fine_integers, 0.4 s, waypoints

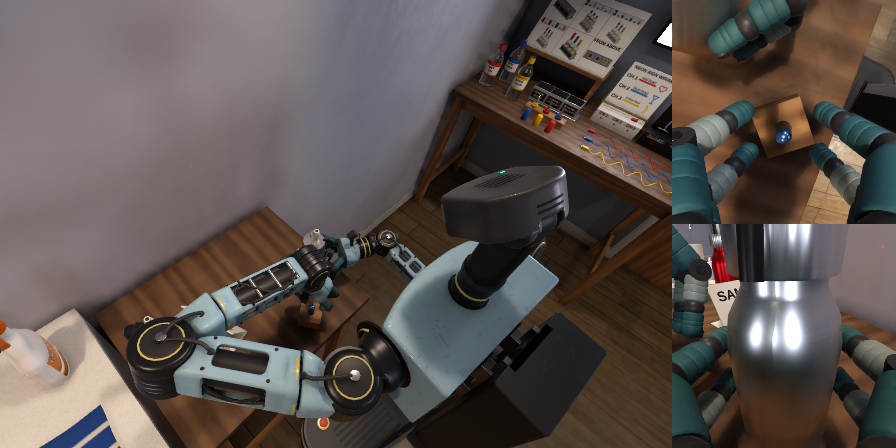R 415 23 93, 37 93 -8, 93 -37 0, 66, tips 19 -41 131, 19 42 131, -19 42 131, -19 -42 131. L 318 87 105, 9 -22 -97, -91 -40 0, 42, tips 18 29 131, 19 -29 131, -19 -29 131, -19 29 131. Base. Camera 1 401 951, 43 -46 -77, -63 -77 11
41520,2267,9288,-15505,-10582,-14349,6624,1852,-4074,13059,1857,4170,13103,-1857,4214,13111,-1857,-4156,13120,31807,8669,10498,25063,-16320,3005,4221,1835,2909,13143,1857,-2933,13127,-1857,-2853,13139,-1857,2853,13111,0,0,0

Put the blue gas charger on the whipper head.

41481,2297,9053,-15521,-10569,-14299,5169,1778,-1456,12643,1957,307,12129,-1957,412,12016,-1957,-357,12121,31999,8551,7284,25053,-16355,3023,4263,1832,2907,13146,1857,-3006,13121,-1857,-2861,13133,-1857,2858,13103,-6,-5,-2
